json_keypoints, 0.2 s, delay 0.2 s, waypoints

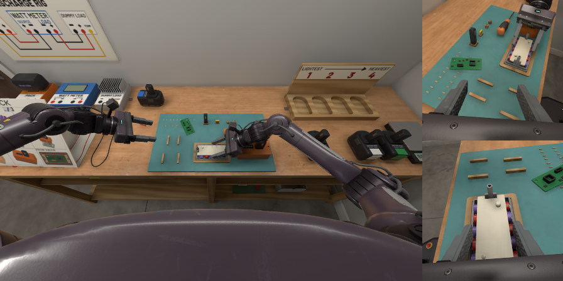R 452 -16 928, 0 79 -61, 100 0 0, 59. L 472 233 1041, 27 -74 -61, -94 -34 0, 73. Base. Head 0 58. Camera 124 1 1529, 53 0 -85, 0 -100 0
{"right": {"points": [452.2, -110.9, 1001.4, 412.6, -16.2, 927.7, 491.6, -16.1, 927.7]}, "left": {"points": [439.5, 322.0, 1114.8, 428.4, 217.2, 1041.0, 515.7, 249.1, 1041.1]}, "base": [0.0, 0.0, 0.000], "head": [-0.003, 1.012]}

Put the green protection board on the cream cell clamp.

{"right": {"points": [451.4, -110.5, 1016.8, 412.6, -15.7, 942.9, 491.6, -16.6, 942.6]}, "left": {"points": [439.2, 321.3, 1114.7, 428.2, 216.5, 1040.9, 515.5, 248.4, 1041.0]}, "base": [-0.2, 0.0, 0.000], "head": [-0.006, 1.011]}
